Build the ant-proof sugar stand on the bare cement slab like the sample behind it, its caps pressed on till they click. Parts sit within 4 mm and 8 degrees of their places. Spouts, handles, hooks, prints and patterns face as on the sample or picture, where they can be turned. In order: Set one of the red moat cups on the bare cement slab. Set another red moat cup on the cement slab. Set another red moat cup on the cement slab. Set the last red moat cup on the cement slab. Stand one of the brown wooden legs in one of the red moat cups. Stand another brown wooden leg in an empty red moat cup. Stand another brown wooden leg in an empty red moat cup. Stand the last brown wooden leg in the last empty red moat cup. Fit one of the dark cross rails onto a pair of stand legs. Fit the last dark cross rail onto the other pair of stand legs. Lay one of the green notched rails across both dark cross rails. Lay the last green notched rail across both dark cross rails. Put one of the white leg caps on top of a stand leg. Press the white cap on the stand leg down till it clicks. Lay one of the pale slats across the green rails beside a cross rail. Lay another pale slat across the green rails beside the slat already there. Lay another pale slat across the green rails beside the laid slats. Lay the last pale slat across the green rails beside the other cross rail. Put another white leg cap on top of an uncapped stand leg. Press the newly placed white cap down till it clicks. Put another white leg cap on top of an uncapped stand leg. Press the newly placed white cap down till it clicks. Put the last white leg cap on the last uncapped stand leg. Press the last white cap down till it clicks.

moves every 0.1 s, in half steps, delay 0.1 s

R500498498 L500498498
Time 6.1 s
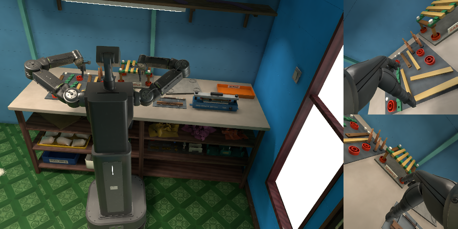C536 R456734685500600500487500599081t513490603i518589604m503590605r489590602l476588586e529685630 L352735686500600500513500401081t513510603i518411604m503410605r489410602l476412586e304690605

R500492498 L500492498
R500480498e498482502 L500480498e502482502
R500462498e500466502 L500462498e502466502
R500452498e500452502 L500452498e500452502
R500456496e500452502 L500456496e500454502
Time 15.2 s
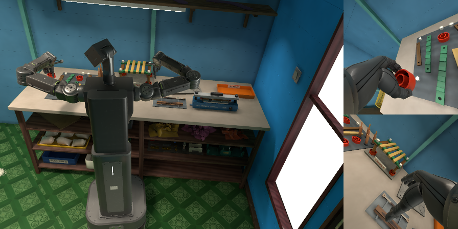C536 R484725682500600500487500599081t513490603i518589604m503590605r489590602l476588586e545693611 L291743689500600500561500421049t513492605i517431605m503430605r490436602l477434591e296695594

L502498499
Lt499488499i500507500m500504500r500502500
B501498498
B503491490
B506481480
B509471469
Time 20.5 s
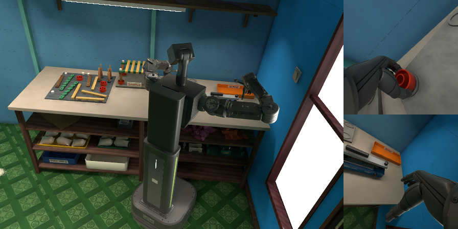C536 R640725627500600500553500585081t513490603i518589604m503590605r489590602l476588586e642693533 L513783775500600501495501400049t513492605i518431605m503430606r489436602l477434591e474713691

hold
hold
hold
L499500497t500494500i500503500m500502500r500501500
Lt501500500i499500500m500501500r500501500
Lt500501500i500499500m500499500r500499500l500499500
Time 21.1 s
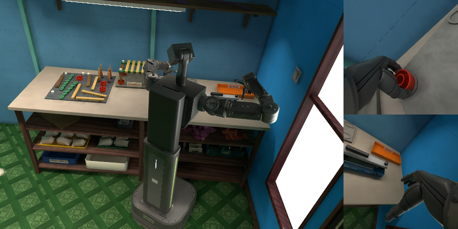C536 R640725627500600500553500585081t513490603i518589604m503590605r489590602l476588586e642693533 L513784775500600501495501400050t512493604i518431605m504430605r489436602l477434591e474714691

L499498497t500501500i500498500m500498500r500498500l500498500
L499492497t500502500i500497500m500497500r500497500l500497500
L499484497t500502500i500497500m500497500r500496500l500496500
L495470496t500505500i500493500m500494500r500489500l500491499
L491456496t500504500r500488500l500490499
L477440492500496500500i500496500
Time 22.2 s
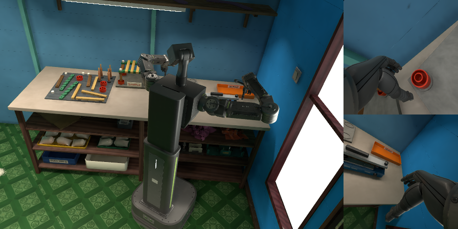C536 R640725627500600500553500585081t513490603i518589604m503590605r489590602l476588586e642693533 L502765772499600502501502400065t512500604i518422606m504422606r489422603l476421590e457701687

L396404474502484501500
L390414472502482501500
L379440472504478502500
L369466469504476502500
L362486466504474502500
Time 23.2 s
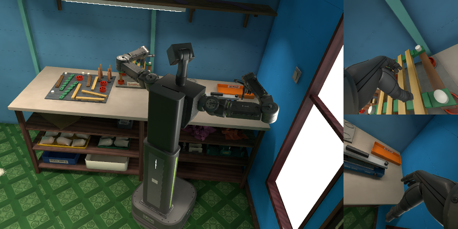C536 R640725627500600500553500585081t513490603i518589604m503590605r489590602l476588586e642693533 L451746761496600507532508406065t512500604i518422606m504422606r489422603l476421590e426702668

L360498466506472502500
L360496466506472502500
L362496466506472502500e472526455
L362496466504472502500e478530460
L362502466504472502500e480528465
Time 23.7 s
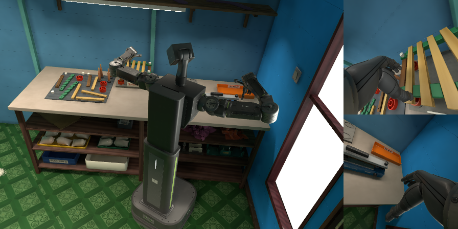C536 R640725627500600500553500585081t513490603i518589604m503590605r489590602l476588586e642693533 L419746754493599510552513415065t512500604i518422606m504422606r489422603l476421590e416708655

L362512466504474502500
L366528466505476504500
L370544468505478504500
L378564469505480504500
L390578472504482502500
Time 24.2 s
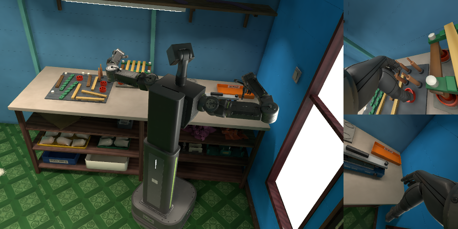C536 R640725627500600500553500585081t513490603i518589604m503590605r489590602l476588586e642693533 L392750748490599511565515426065t512500604i518422606m504422606r489422603l476421590e413712650

L410596476504486502500
L433604484504490502500
L459598489501494503500
L481582494
L495562496
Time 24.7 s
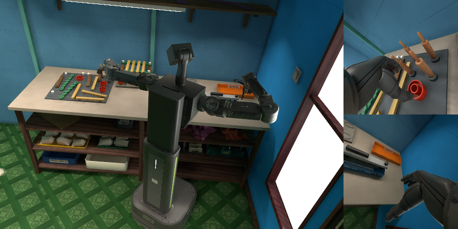C536 R640725627500600500553500585081t513490603i518589604m503590605r489590602l476588586e642693533 L374772744488599512572517432065t512500604i518422606m504422606r489422603l476421590e415711653

L499544497
L501526498
hold
hold
hold
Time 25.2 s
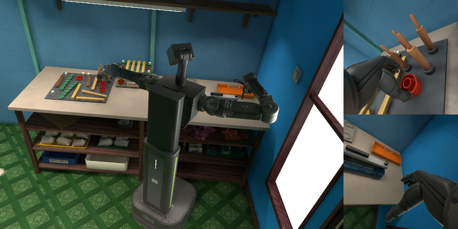C536 R640725627500600500553500585081t513490603i518589604m503590605r489590602l476588586e642693533 L373780744487599511572517433065t512500604i518422606m504422606r489422603l476421590e417710657

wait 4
L502496496
hold
hold
hold
L502514496502498501500
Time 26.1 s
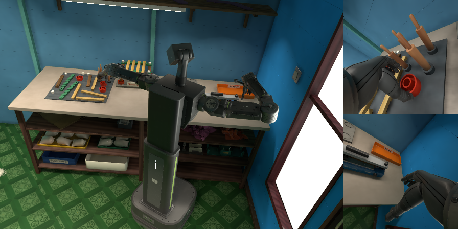C536 R640725627500600500553500585081t513490603i518589604m503590605r489590602l476588586e642693533 L374780744487599511572517433065t512500604i518422606m504422606r489422603l476421590e417710657

L502530496
L502534496
L501530498
hold
hold
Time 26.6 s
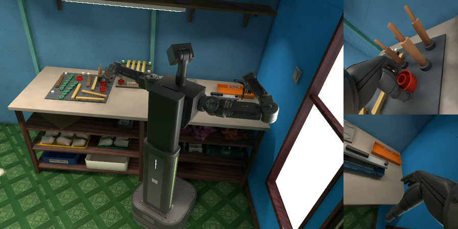C536 R640725627500600500553500585081t513490603i518589604m503590605r489590602l476588586e642693533 L374785744487598512572518433065t512500604i518422606m504422606r489422603l476421590e420710661

L501500498
hold
hold
hold
L501500498t500495500i500504500m500505500r500504500l500504501
hold
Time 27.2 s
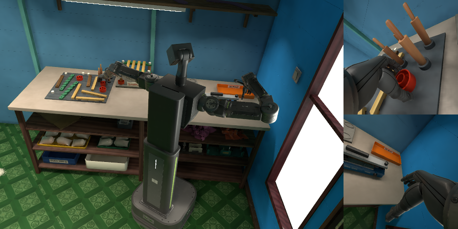C536 R640725627500600500553500585081t513490603i518589604m503590605r489590602l476588586e642693533 L374786744487598512572518433065t512500604i518422606m504422606r489422603l476421590e421710662

Lt500495500r500504500
Lt500495500i500504500m500505500r500504500l500506500
Lt500495500i500504500m500505500r500504500l500506500
Li500504500m500505500r500504500l500506500
Lt500499500i500499500m500501500r500505500
Lt500495500i500501500r500505500
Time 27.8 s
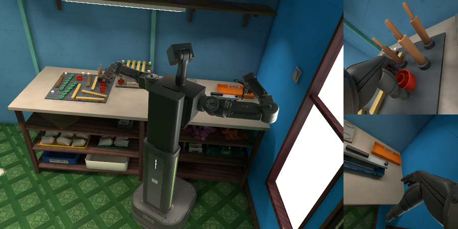C536 R640725627500600500553500585081t513490603i518589604m503590605r489590602l476588586e642693533 L374786744487598512572518433052t512494604i518429606m504429606r489430602l477432591e421710662

Lt501490500i500504500m500502499
Lt501486499i500506500m500504499
Lt501488499
Lt500488499i500507499m500506499r500501500
L502488496l500501500
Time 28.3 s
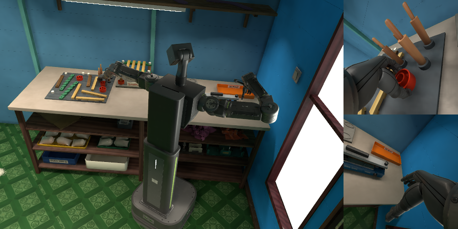C536 R640725627500600500553500585081t513490603i518589604m503590605r489590602l476588586e642693533 L374786744487598512572518433050t513491604i518428606m503428605r489434603l477432591e421710662

L502470496
L503448497
L507426499501502498500e464498452
L519406497501504498500
L537388496500508500500
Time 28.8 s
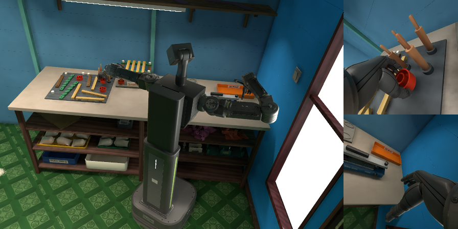C536 R640725627500600500553500585081t513490603i518589604m503590605r489590602l476588586e642693533 L375778744488599512572517433050t513492605i518429605m503429605r489434603l476433591e417710657

L555376498500512500500
L569374497502514501500
L584382497502518501500
L596394496500520500500
L611414496500524500500
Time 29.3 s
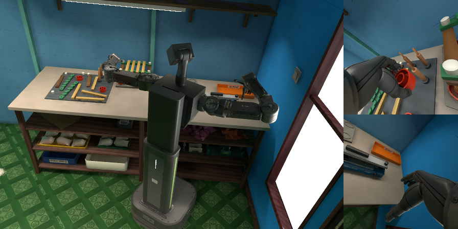C536 R640725627500600500553500585081t513490603i518589604m503590605r489590602l476588586e642693533 L388753744488598514566518427050t513492605i518429605m503429605r489434603l476433591e411710645

L624440495500528500500
L635466495500532500500
L641484496498534499500e502500505
L645494497498536499500e505500513
L647500498499536497500e507498518
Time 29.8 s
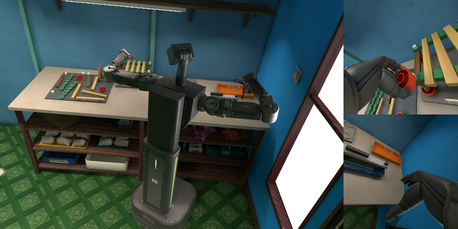C536 R640725627500600500553500585081t513490603i518589604m503590605r489590602l476588586e642693533 L414743743491598516549518415050t513492605i518429605m503429605r489434603l476433591e410710643

L648500496499538497500e511498524
L646502496499538497500
L646500496498540499500
L646502496498540499500
L646502496499540497500
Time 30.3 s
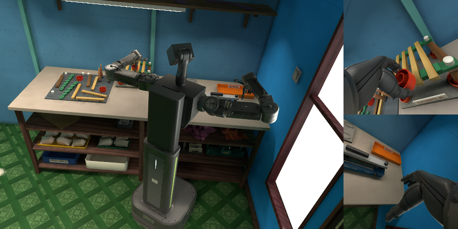C536 R640725627500600500553500585081t513490603i518589604m503590605r489590602l476588586e642693533 L448743743496598517521518404050t513492605i518429605m503429605r489434603l476433591e413708650

L646500496501540498500
L645502497501540498500
L643506497500540500500
L641514496498540499500
L639522495498538499500
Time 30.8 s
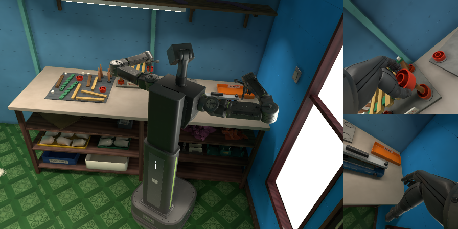C536 R640725627500600500553500585081t513490603i518589604m503590605r489590602l476588586e642693533 L475744743500598518496518402050t513492605i518429605m503429605r489434603l476433591e418706659

L639530497501538498500
L637536496501538498500e562488562
L634540497501538498500e569490563
L634540497501538498500e572490560
L634542497501536498500e582496562
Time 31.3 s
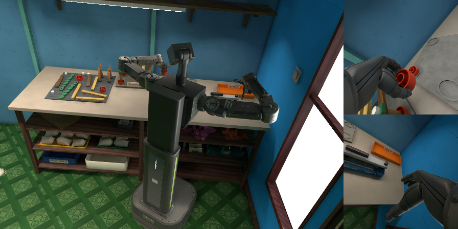C536 R640725627500600500553500585081t513490603i518589604m503590605r489590602l476588586e642693533 L505751743505598517469517407050t513492605i518429605m503429605r489434603l476433591e430703672

L634540497501536498500e586496557
L634542497500534500500e595504557
L634542497500534500500e600506550
L634542497501534498500
L633542499501532498500
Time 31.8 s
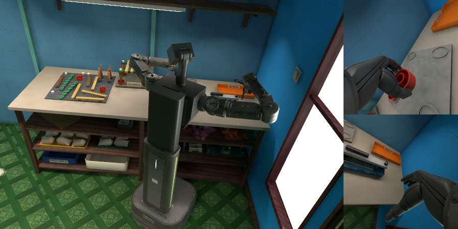C536 R640725627500600500553500585081t513490603i518589604m503590605r489590602l476588586e642693533 L537761743510599514444517419050t513492605i518429605m503429605r489434603l476433591e453703686

L633540499501532498500t499488499i499507500m501505500
L633540499501530498500
L632542498501530498500
L629548499501528498500e629528508
L612550498501522498500e620530500
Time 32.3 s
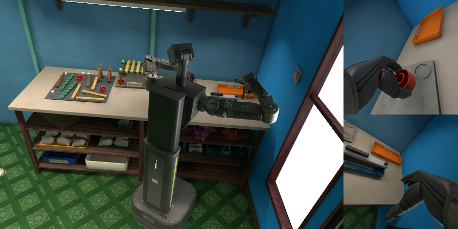C536 R640725627500600500553500585081t513490603i518589604m503590605r489590602l476588586e642693533 L565771743513599511427517434050t512491604i518429605m504429606r489434603l476433591e478708691

L585550500503516499500
L553546499503510499500
L526540500
L508530501
hold
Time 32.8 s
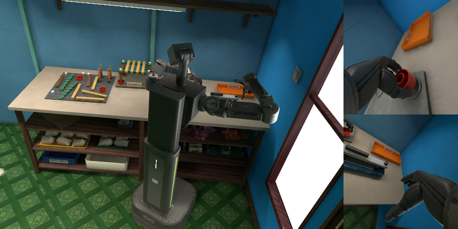C536 R640725627500600500553500585081t513490603i518589604m503590605r489590602l476588586e642693533 L578780743514598510422517440050t512491604i518429605m504429606r489434603l476433591e492714690

L498506499
hold
hold
Lt501488499i499507500
hold
hold
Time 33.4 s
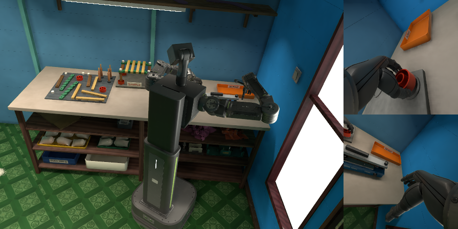C536 R640725627500600500553500585081t513490603i518589604m503590605r489590602l476588586e642693533 L578781743514598511422518440050t512491604i517429605m504429606r489434603l476433591e492715690

L496498498
L494500499
hold
hold
L497498497
hold
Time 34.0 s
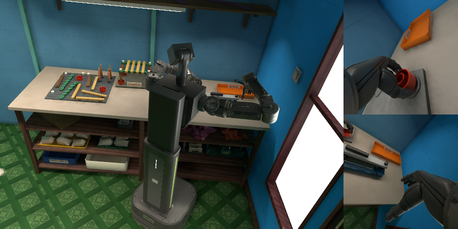C536 R640725627500600500553500585081t513490603i518589604m503590605r489590602l476588586e642693533 L577781743514598511422518440050t512492604i517429605m504429606r489434603l476433591e492715690

hold
L496502498501500503500
L496506498500502504500
L497510497
L497512497501500503500t502488499m500506499
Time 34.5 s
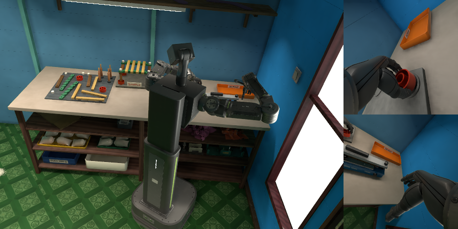C536 R640725627500600500553500585081t513490603i518589604m503590605r489590602l476588586e642693533 L577782743513599511421516441050t512492604i517429605m504429606r489434603l476433591e492715690

L497512497
L498510499
hold
hold
hold
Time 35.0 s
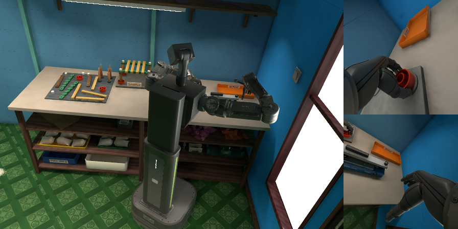C536 R640725627500600500553500585081t513490603i518589604m503590605r489590602l476588586e642693533 L577784743512599511421516440050t513492605i517429605m503429605r489434603l476433591e493716689

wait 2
L497500497t500494500i500503500m500503500
Lt499500500i500501500m500501500
Lt500501500i500499500m500499500r500499500l500499500
L496498498t500502500i500498500m500498500r500498500l500498500
L498494499t500502500i500497500m500497500r500497500l500497500
L496486498t500503500i500497500m500497500r500496500l500496500
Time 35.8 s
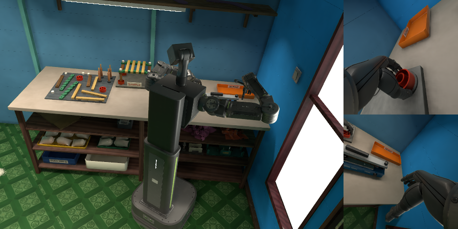C536 R640725627500600500553500585081t513490603i518589604m503590605r489590602l476588586e642693533 L577784743512599511421516440054t513494605i517427605m503427605r489433603l476432591e493716689

L494470498t500508500i500492500m500492500r500487500l500488498
L488458497t500511500i500491500m500490500r500484500l500486496
L470450494498494499500t500509500
L448448490498490499500e440462509
L416450488498484499500e412460507
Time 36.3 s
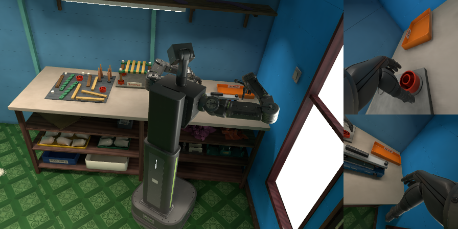C536 R640725627500600500553500585081t513490603i518589604m503590605r489590602l476588586e642693533 L574777743512599511422516439076t513505605i518417605m503417606r489417603l476417588e490713690

Re501498503 L391452485498478499500e393462501
L375456483496474500500
L368456482496472500500
L366460483496470500500
L366462483496468500500
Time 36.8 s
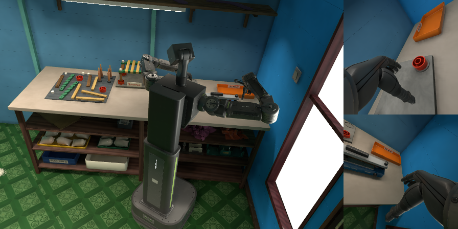C536 R640725627500600500553500585081t513490603i518589604m503590605r489590602l476588586e642693533 L551768740510599511434515427077t513506605i518416605m503416605r489416603l476416588e467705690

L366462483496468500500
L366460483496466500500
L366462481496466500500
L366462481496466500500
L366462483495466502500
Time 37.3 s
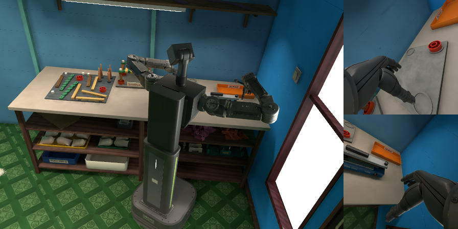C536 R640725627500600500553500585081t513490603i518589604m503590605r489590602l476588586e642693533 L520759736508599511456514411077t513506605i518416605m503416605r489416603l476416588e439704679

L366462483495464502500
L366462483495464502500
L366462483496462500500
L366462483496462500500
L364464482494462499500
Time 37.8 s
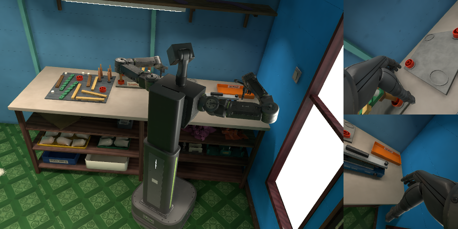C536 R640725627500600500553500585081t513490603i518589604m503590605r489590602l476588586e642693533 L495751733505599510478511403077t513506605i518416605m503416605r489416603l476416588e425704667

L364474482493462501500e448518423
L362486482495462502500e455528424
L362496482495462502500e459526428
L362500482496462500500e463524425
L362502482496462500500e469520430
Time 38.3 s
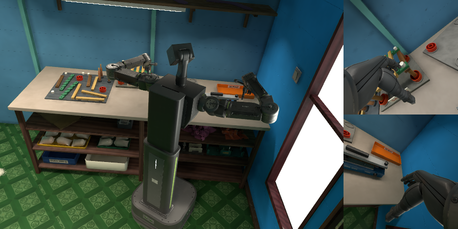C536 R640725627500600500553500585081t513490603i518589604m503590605r489590602l476588586e642693533 L466747730503600508506508400077t513506605i518416605m503416605r489416603l476416588e413709650

L360502481496460500500e477520438
L362504482496462500500
L362506482496462500500e483502445
L364512482496464500500e485494450
L364520482495464502500e488492458
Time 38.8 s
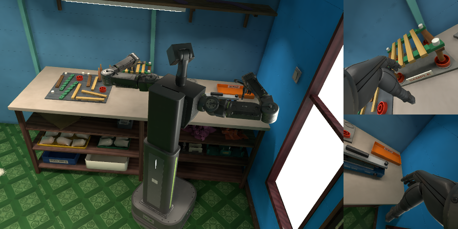C536 R640725627500600500553500585081t513490603i518589604m503590605r489590602l476588586e642693533 L437748726502600505533504406077t513506605i518416605m503416605r489416603l476416588e408712636

L367534484497466503500e492502464
L370546483497468503500
L376556483497470501500
L376562483497470501500
L381566483497472501500
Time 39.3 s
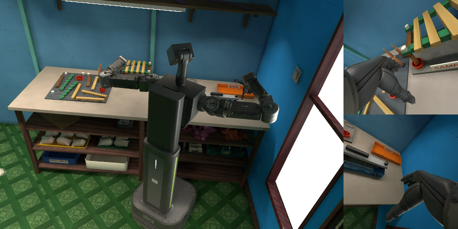C536 R640725627500600500553500585081t513490603i518589604m503590605r489590602l476588586e642693533 L406759723501600502556501417077t513506605i518416605m503416605r489416603l476416588e406712628

L381566483497472501500e501510498
L385568485497474501500
L391566485497476501500
L409560489499482502500
L432550490499486502500
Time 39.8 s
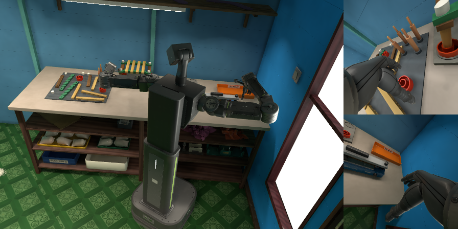C536 R640725627500600500553500585081t513490603i518589604m503590605r489590602l476588586e642693533 L384772720501600500570499428077t513506605i518416605m503416605r489416603l476416588e406713629

L457540494
L476532496
L488520497502498501500
hold
hold
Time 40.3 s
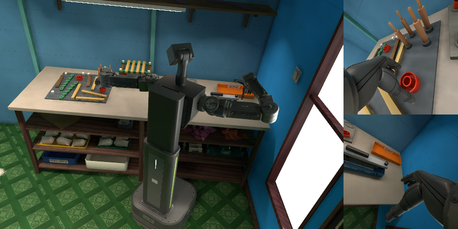C536 R640725627500600500553500585081t513490603i518589604m503590605r489590602l476588586e642693533 L376780719500600500573500432077t513506605i518416605m503416605r489416603l476416588e407714632

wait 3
L503498499
hold
L503498499
hold
hold
